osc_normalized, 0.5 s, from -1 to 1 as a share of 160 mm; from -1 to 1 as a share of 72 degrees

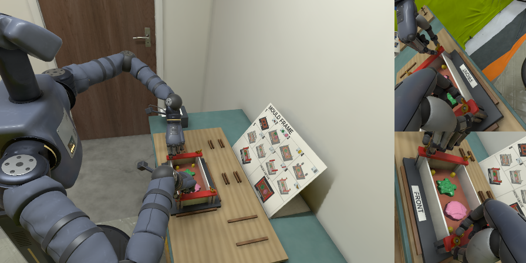R 453 -112 106, 0 -1 -100, 71 70 -1, 7, tips 10 31 124, 16 63 125, 6 43 73, -10 41 65, -21 40 58. L 456 103 107, -1 0 -100, 11 99 0, 9, tips 19 -30 124, 15 -64 125, 6 -43 73, -10 -40 65, -21 -39 58. Base. Camera 329 -667 847, 23 75 -62, 97 -24 7

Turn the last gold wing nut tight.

[0.006, 0.000, 0.174, 0.004, 0.000, 0.182, 0.62, 0.003, -0.025, -0.002, -0.004, 0.022, -0.002, 0.000, 0.000, 0.008, 0.000, 0.000, 0.000, -0.003, -0.007, 0.007, 0.006, 0.001, 0.170, -0.001, -0.002, 0.188, 0.62, -0.006, 0.023, 0.000, -0.004, -0.025, 0.000, 0.000, 0.000, 0.007, 0.001, 0.001, 0.010, 0.000, 0.000, 0.000, 0.000, 0.000, 0.000]
